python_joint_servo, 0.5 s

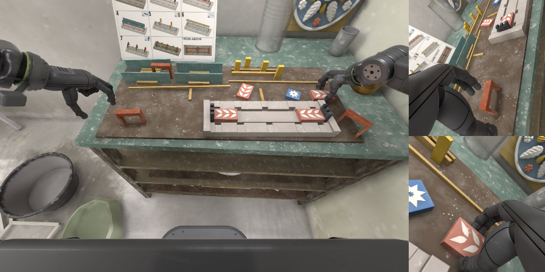R joints 109 68 -123 88 80 -41 29, 585 -420 767, 0 0 -100, 100 -3 0, 42, tips 13 9 105, 20 64 105, 5 64 105, -8 34 55, -18 33 50. L joints 136 84 -123 128 103 -60 -2, 412 259 880, 0 0 -100, -71 70 0, 56, tips 13 -5 105, 20 -73 105, 5 -73 105, -8 -34 56, -18 -33 50. Torso joints 526. Base. Head 0 56. Camera 124 0 1184, 56 0 -83, 0 -100 0
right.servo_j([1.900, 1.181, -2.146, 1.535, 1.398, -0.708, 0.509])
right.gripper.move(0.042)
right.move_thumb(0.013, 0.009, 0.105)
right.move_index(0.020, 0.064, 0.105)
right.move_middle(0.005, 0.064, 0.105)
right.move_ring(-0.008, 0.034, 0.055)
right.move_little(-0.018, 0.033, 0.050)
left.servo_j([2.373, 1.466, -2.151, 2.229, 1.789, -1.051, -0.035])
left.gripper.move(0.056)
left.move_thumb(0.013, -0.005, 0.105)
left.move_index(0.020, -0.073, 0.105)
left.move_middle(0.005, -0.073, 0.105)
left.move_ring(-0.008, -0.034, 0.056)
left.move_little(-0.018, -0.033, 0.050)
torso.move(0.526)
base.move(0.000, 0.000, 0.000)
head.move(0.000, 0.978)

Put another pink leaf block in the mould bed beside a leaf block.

right.servo_j([1.957, 1.198, -2.119, 1.593, 1.387, -0.793, 0.535])
right.gripper.move(0.025)
right.move_thumb(0.014, 0.024, 0.103)
right.move_index(0.019, 0.057, 0.105)
right.move_middle(0.005, 0.058, 0.103)
right.move_ring(-0.008, 0.034, 0.051)
right.move_little(-0.018, 0.033, 0.046)
left.servo_j([2.373, 1.467, -2.151, 2.229, 1.789, -1.052, -0.035])
left.move_index(0.020, -0.074, 0.105)
left.move_little(-0.017, -0.033, 0.049)
